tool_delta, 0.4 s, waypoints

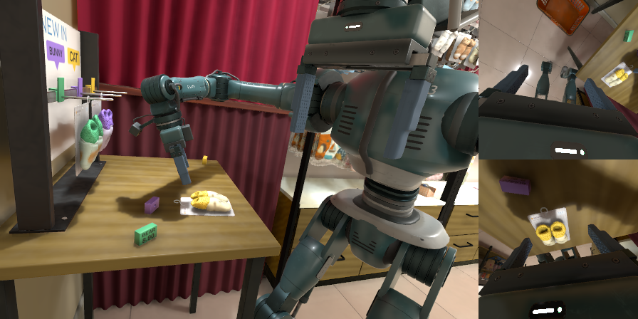R -111 217 610, 36 93 8, -23 0 97, 110. L 121 30 285, 0 100 0, -62 0 79, 110. Base. Camera 304, 4 26 96, 99 -14 0

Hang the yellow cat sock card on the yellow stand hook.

R471476539502451502500 L500500500 B500500500
